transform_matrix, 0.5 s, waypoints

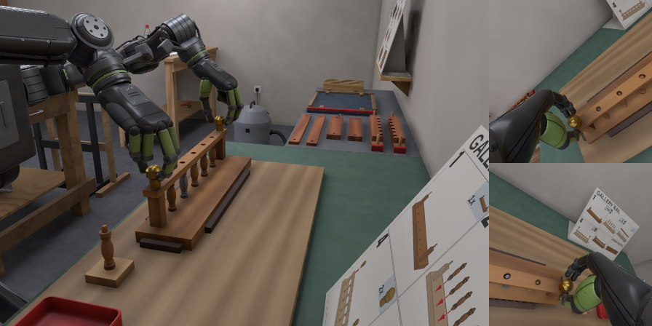R 529 -163 1003, 1 1 -100, 91 -41 0, 30, tips 16 24 124, 24 68 125, 6 69 125, -10 42 57, -22 41 51. L 565 179 1002, -1 1 -100, -99 17 1, 29, tips 15 -25 125, 24 -69 125, 6 -70 126, -10 -41 58, -22 -41 51. Base. Camera 763 -737 1243, -14 92 -36, 99 15 0
right matrix: 0.411 0.912 0.005 0.529 0.912 -0.411 0.011 -0.163 0.013 0.000 -1.000 1.003; gripper: 0.030; thumb: 0.016 0.024 0.124; index: 0.024 0.068 0.125; middle: 0.006 0.069 0.125; ring: -0.010 0.042 0.057; little: -0.022 0.041 0.051
left matrix: -0.166 -0.986 -0.005 0.565 -0.986 0.166 0.011 0.179 -0.010 0.007 -1.000 1.002; gripper: 0.029; thumb: 0.015 -0.025 0.125; index: 0.024 -0.069 0.125; middle: 0.006 -0.070 0.126; ring: -0.010 -0.041 0.058; little: -0.022 -0.041 0.051
base: 0.000 0.000 0.000

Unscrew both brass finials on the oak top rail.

right matrix: 0.991 0.131 0.006 0.530 0.131 -0.991 0.005 -0.162 0.007 -0.004 -1.000 1.003; thumb: 0.015 0.026 0.124; index: 0.024 0.067 0.125; middle: 0.006 0.067 0.125; ring: -0.010 0.040 0.065; little: -0.021 0.039 0.058
left matrix: -0.929 -0.371 0.000 0.566 -0.371 0.929 0.001 0.179 -0.001 0.001 -1.000 1.001; thumb: 0.015 -0.027 0.125; index: 0.024 -0.067 0.125; middle: 0.006 -0.067 0.126; ring: -0.010 -0.040 0.066; little: -0.021 -0.039 0.059
